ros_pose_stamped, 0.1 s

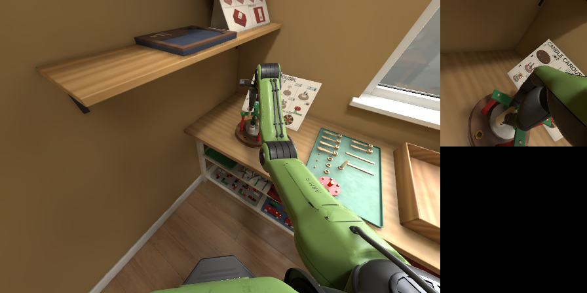R 740 -216 249, 1 2 -100, 98 -17 0, 2, tips 15 35 125, 16 60 126, 7 44 69, -10 41 61. Base. Camera 129 -8 642, 68 -6 -73, -9 -100 0
pose: {position: {x: 0.7403, y: -0.2163, z: 0.2487}, orientation: {x: -0.766, y: -0.642, z: -0.011, w: 0.006}}
gripper: {position: 0.0023}
thumb: {thumb_x: 0.0152, thumb_y: 0.0347, thumb_z: 0.1246}
index: {index_x: 0.0159, index_y: 0.0598, index_z: 0.1256}
middle: {middle_x: 0.0065, middle_y: 0.0441, middle_z: 0.0685}
ring: {ring_x: -0.0098, ring_y: 0.0410, ring_z: 0.0605}
base: {forward: 0.0000, left: 0.0000, turn_left: 0.000}

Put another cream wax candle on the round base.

pose: {position: {x: 0.7405, y: -0.2156, z: 0.2185}, orientation: {x: -0.763, y: -0.646, z: -0.008, w: 0.004}}
gripper: {position: 0.0000}
thumb: {thumb_x: 0.0158, thumb_y: 0.0398, thumb_z: 0.1233}
index: {index_x: 0.0165, index_y: 0.0553, index_z: 0.1238}
middle: {middle_x: 0.0065, middle_y: 0.0440, middle_z: 0.0689}
ring: {ring_x: -0.0097, ring_y: 0.0411, ring_z: 0.0605}
base: {forward: 0.0003, left: 0.0000, turn_left: 0.001}
